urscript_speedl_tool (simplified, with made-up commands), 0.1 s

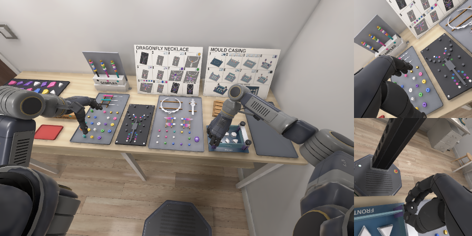R 188 582 310, 0 100 1, -62 1 -78, 16, tips 16 32 124, 25 62 125, 6 65 125, -9 40 62, -21 40 56. L -333 434 327, 0 100 0, -9 0 -100, 96, tips 15 12 123, 21 -106 124, 4 -106 125, -13 -107 122, -28 -104 102. Base. Camera 664, 0 80 61, 100 0 0

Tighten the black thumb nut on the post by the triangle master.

right: speedl(in_tool([0.004, 0.001, 0.000, -0.02, 0.00, 1.93]), a=5)
right: rq_move(253)
right: set_thumb([0.000, 0.000, 0.000])
right: set_index([0.000, 0.000, 0.000])
right: set_middle([0.000, 0.000, 0.000])
right: set_ring([0.000, 0.000, 0.000])
right: set_little([0.000, 0.000, 0.000])
left: speedl(in_tool([0.003, 0.000, -0.001, 0.00, 0.00, 0.00]), a=5)
left: rq_move(0)
left: set_thumb([0.000, 0.000, 0.000])
left: set_index([0.000, 0.000, 0.000])
left: set_middle([0.000, 0.000, 0.000])
left: set_ring([0.000, 0.000, 0.000])
left: set_little([0.000, 0.000, 0.000])
set_base([0.000, 0.000, 0.00])
